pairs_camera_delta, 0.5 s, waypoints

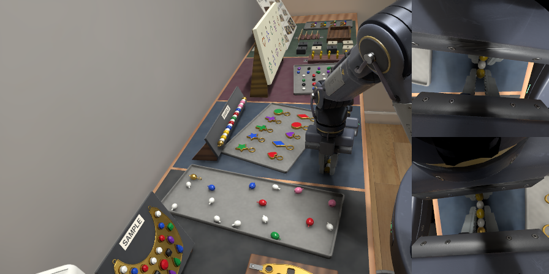R 344 63 909, -14 99 4, -87 -15 46, 15. L 326 86 883, 14 84 52, 89 12 -44, 15. Base. Camera 1440, -14 -84 -53

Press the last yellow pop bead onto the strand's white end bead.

R: position x=-2 y=+2 z=-1 rotation rx=-0.8 ry=-0.3 rz=+0.6 grip=-15 | L: position x=+2 y=-2 z=+2 rotation rx=+1.4 ry=+0.2 rz=-0.4 grip=-14
